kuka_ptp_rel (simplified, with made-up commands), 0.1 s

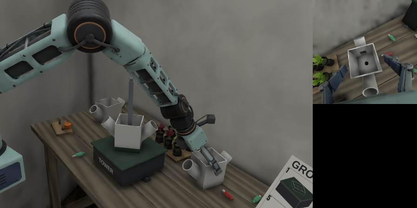R joints 59 53 28 94 -70 11 47, 583 -408 88, 50 -25 -83, -46 -89 -1, 126. Torso joints 332. Base. Camera -216 -713 653, 76 51 -40, 58 -81 7

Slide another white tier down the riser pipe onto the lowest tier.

PTP_REL {A1 -0.46, A2 0.72, A3 -0.29, A4 -0.81, A5 -0.04, A6 -0.02, A7 0.04}
